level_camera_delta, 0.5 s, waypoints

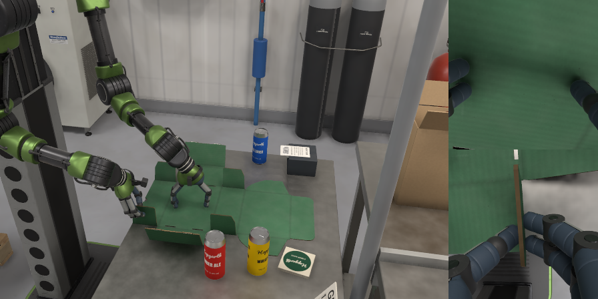R -264 883 1057, 32 95 2, -13 6 -99, 0, tips 0 -10 147, 12 8 148, -12 7 147. L -103 924 1154, 0 100 -2, 100 0 -3, 88, tips 0 51 146, 12 -54 146, -12 -54 146. Base. Camera 943, 1 52 85, 100 -1 0

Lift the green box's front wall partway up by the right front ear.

R510493502500500501500t500512493i500489494m500490495 L499511501500499498501t500502500i500502501m500501500 B500500500
